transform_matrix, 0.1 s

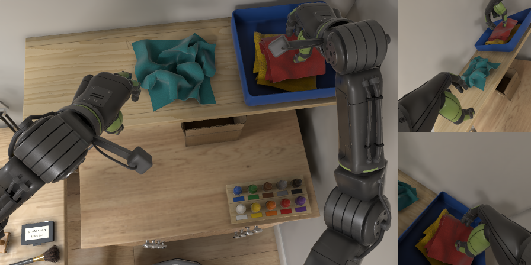R 619 -427 440, 11 -1 -99, 98 -16 11, 42, tips 15 17 124, 23 74 125, 6 73 125, -10 40 66, -21 39 59. L 537 -71 462, 15 -2 -99, -86 49 -14, 46, tips 15 -16 124, 24 -77 125, 6 -77 125, -10 -40 66, -22 -39 60. Base. Camera 277 -144 1044, 31 -8 -95, -22 -98 1
right matrix: 0.161 0.981 0.110 0.619 0.987 -0.161 -0.013 -0.427 0.005 0.110 -0.994 0.440; gripper: 0.042; thumb: 0.015 0.017 0.124; index: 0.023 0.074 0.125; middle: 0.006 0.073 0.125; ring: -0.010 0.040 0.066; little: -0.021 0.039 0.059
left matrix: -0.487 -0.861 0.146 0.537 -0.872 0.489 -0.024 -0.071 -0.050 -0.139 -0.989 0.462; gripper: 0.046; thumb: 0.015 -0.016 0.124; index: 0.024 -0.077 0.125; middle: 0.006 -0.077 0.125; ring: -0.010 -0.040 0.066; little: -0.022 -0.039 0.060
base: 0.000 0.000 0.000

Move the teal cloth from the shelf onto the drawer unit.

right matrix: 0.092 0.989 0.116 0.612 0.996 -0.091 -0.015 -0.414 -0.004 0.117 -0.993 0.466; gripper: 0.037; thumb: 0.015 0.021 0.124; index: 0.023 0.073 0.125
left little: -0.021 -0.039 0.060
